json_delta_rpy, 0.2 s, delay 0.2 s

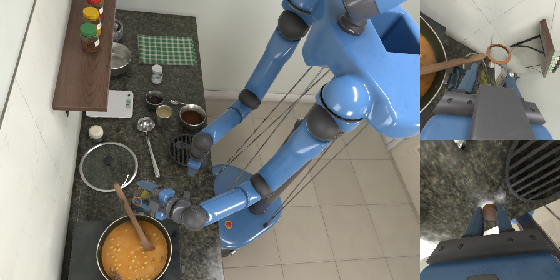R 394 90 915, 3 3 -100, -36 -93 -4, 30. L 617 284 1136, 74 -56 -37, -15 -68 72, 55. Camera 616 732 2202, -20 -52 -83, -98 9 18

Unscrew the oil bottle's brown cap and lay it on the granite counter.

{"right": {"position": {"x": -1.4, "y": 1.8, "z": -24.7}, "rotation": {"roll": -0.4, "pitch": 0.4, "yaw": -0.8}, "grip": 0.00}, "left": {"position": {"x": -0.9, "y": 22.4, "z": -1.7}, "rotation": {"roll": -6.1, "pitch": 3.4, "yaw": 1.0}, "grip": 0.52}}
